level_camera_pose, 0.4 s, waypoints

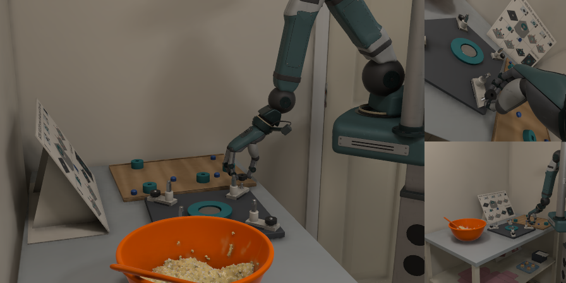R 82 536 1484, 0 100 0, -99 0 -15, 23, tips 16 26 124, 24 65 125, 7 64 125. Base. Camera 606, 0 28 96, 100 0 0
R520634621500600500401500485023t500500500i500500500m500500500 B500500500

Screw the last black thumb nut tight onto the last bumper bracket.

R520636621500600500401500485008t500507498i499495499m500498499
